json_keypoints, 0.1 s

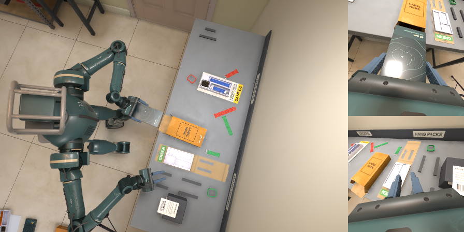R 516 -329 156, 83 11 -55, 14 -99 1, 26. L 411 41 75, 66 -33 -68, -43 -90 1, 100. Base. Camera 585 -208 1243, 1 18 -98, 100 -7 0
{"right": {"points": [416.3, -342.3, 221.8, 512.8, -306.9, 155.9, 519.0, -352.0, 156.4]}, "left": {"points": [331.9, 79.9, 156.9, 384.8, -13.4, 76.1, 436.9, 94.9, 74.6]}, "base": [0.0, 0.0, 0.000]}

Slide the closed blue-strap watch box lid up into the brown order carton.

{"right": {"points": [427.1, -333.9, 223.8, 521.7, -293.5, 157.0, 529.9, -343.3, 157.5]}, "left": {"points": [338.6, 74.6, 147.2, 392.7, -15.5, 65.7, 442.4, 87.9, 65.1]}}
